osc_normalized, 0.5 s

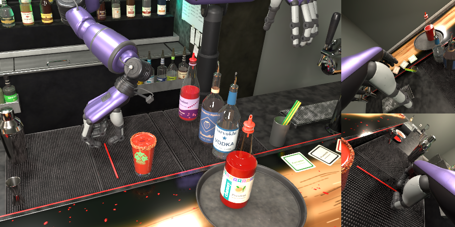R 640 -787 22, 0 1 -100, -1 -100 -1, 9, tips 29 57 196, 31 108 198, 10 76 129, -17 70 115, -38 68 105. L 663 -41 427, 0 0 -100, -100 0 0, 168, tips 26 18 216, 37 -182 218, 7 -183 219, -22 -184 213, -49 -181 180. Camera 1722 -982 865, -77 34 -54, 37 93 5

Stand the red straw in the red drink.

[-0.003, 0.002, -0.061, 0.000, 0.000, 0.000, 0.89, 0.000, 0.000, 0.000, 0.000, 0.000, 0.000, 0.000, 0.000, 0.000, 0.000, 0.000, 0.000, 0.000, 0.000, 0.000, 0.000, 0.000, 0.000, 0.000, 0.000, 0.000, -1.00, 0.000, 0.000, 0.000, 0.000, 0.000, 0.000, 0.000, 0.000, 0.000, 0.000, 0.000, 0.000, 0.000, 0.000, 0.000]
